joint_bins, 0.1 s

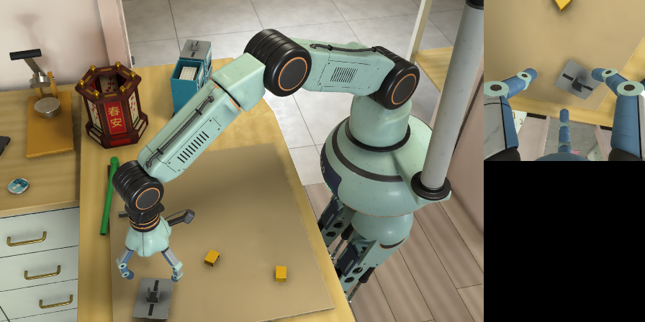R joints -25 53 63 -2 60 -49, 581 269 89, -1 -1 -100, 25 97 -1, 95, tips 0 -56 147, 48 28 147, -48 28 147. Torso joints 316. Base. Camera 524 940 1046, -14 -70 -70, -98 19 1

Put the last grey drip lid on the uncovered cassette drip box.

127 132 124 128 128 129 172 128 128 128 128 128 128 128 128 128 128 128 128 128
